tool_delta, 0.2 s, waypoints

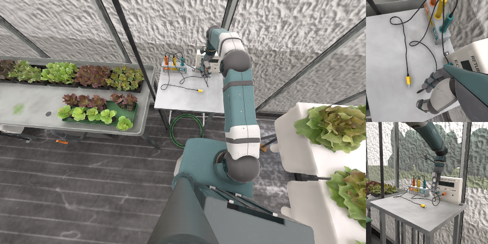R 167 658 593, 27 68 -69, -34 73 59, 28, tips 15 26 125, 24 68 125, 7 69 125. Camera 773, 0 93 36, 100 0 0

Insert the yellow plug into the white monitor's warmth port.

R511503504506475462501t501500500i500500500m500500500
